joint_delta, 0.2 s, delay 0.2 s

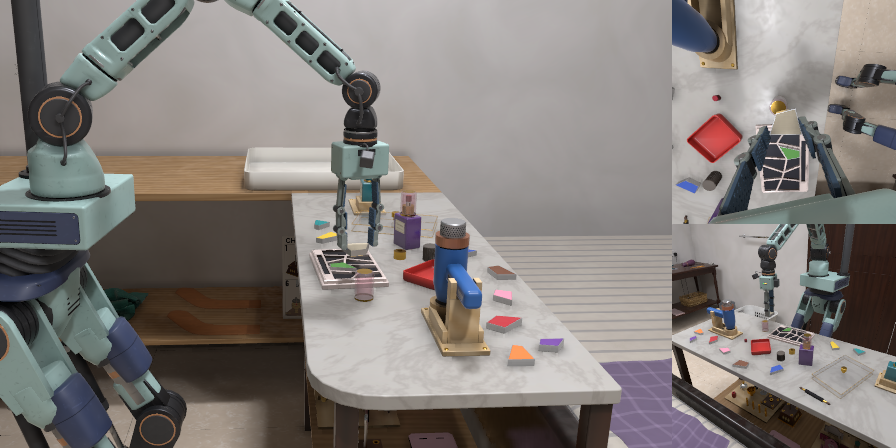R joints -20 41 -19 92 16 50 59, 568 59 120, 0 -1 -100, -90 -43 0, 51. Torso joints 377. Base. Camera 594 -1303 537, -5 96 -28, 100 5 2

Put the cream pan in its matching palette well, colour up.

R424533488530541450656490
